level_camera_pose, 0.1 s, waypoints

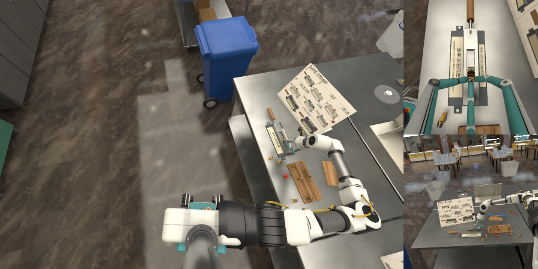R 558 1096 444, -8 93 35, 94 18 -28, 8, tips 0 -13 199, 13 9 199, -2 2 198. Base. Camera 1997, -1 91 42, 100 1 0
R639774361492593535594518472008t500500500i500500500m500500500 B500500500

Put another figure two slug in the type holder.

R639773362496598518595509470000t500505499i494494498m503498499
